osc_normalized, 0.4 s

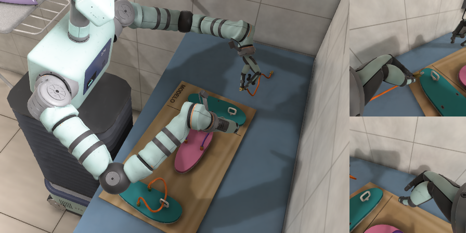R 627 -18 925, 3 59 -80, 100 -5 0, 11, tips 13 23 104, 13 56 106, 5 37 62. L 632 204 904, -16 -59 -79, -97 24 2, 0, tips 14 -31 105, 14 -46 106, 5 -37 56. Base. Camera 683 -774 1874, -20 60 -78, 94 35 3

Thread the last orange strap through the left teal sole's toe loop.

[0.065, 0.124, -0.060, -0.033, 0.007, -0.016, 0.73, 0.000, 0.000, 0.000, 0.000, 0.000, 0.000, 0.000, 0.000, 0.000, -0.029, -0.092, -0.218, 0.059, 0.001, -0.023, 1.00, 0.000, 0.000, 0.000, 0.007, 0.007, -0.003, 0.000, 0.000, 0.000, 0.000, 0.000, 0.000]
